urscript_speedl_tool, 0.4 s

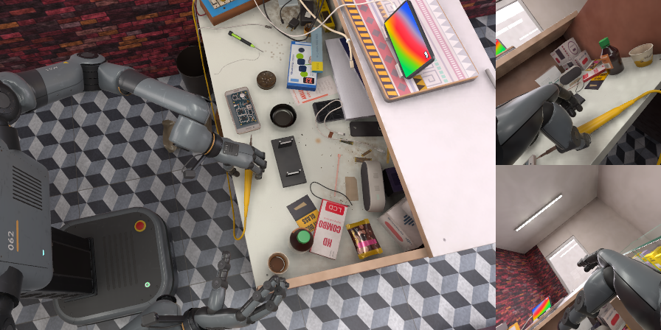R -2 719 50, 44 -8 89, 79 -43 -43, 96, tips 17 -13 122, 29 106 124, 6 107 125, -18 107 121. L -11 987 329, 22 97 -11, -97 23 7, 43, tips 17 -17 123, 26 -77 124, 6 -77 125, -15 -77 121. Camera 1033, -1 94 34, 100 1 0

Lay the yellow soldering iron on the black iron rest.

speedl(in_tool([0.000, 0.000, 0.001, 0.00, 0.00, 0.00]), a=5) # right
rq_move(0) # right
set_thumb([0.000, 0.000, 0.000]) # right
set_index([0.000, 0.000, 0.000]) # right
set_middle([0.000, 0.000, 0.000]) # right
set_ring([0.000, 0.000, 0.000]) # right
speedl(in_tool([0.034, 0.009, 0.050, -0.03, -0.03, 0.00]), a=5) # left
rq_move(138) # left
set_thumb([0.000, 0.000, 0.000]) # left
set_index([0.000, 0.000, 0.000]) # left
set_middle([0.000, 0.000, 0.000]) # left
set_ring([0.000, 0.000, 0.000]) # left
